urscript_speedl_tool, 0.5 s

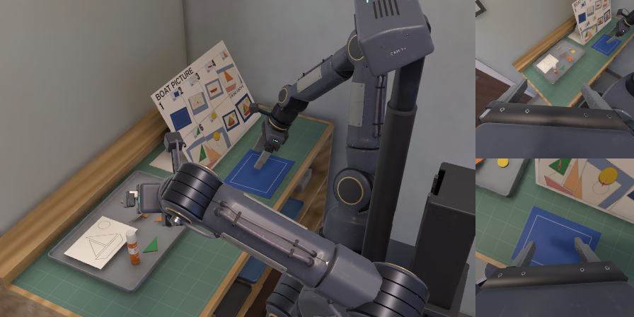R 48 988 1343, -44 90 0, -1 0 100, 80. L -146 646 745, -34 65 68, 94 21 26, 110. Base. Camera 1053, -1 60 80, 100 1 0

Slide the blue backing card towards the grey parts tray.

speedl(in_tool([-0.026, -0.002, 0.049, 0.00, 0.00, 0.00]), a=5) # right
rq_move(70) # right
speedl(in_tool([-0.010, 0.000, 0.076, 0.00, -0.08, -0.08]), a=5) # left
rq_move(93) # left
set_base([0.000, 0.000, 0.000])
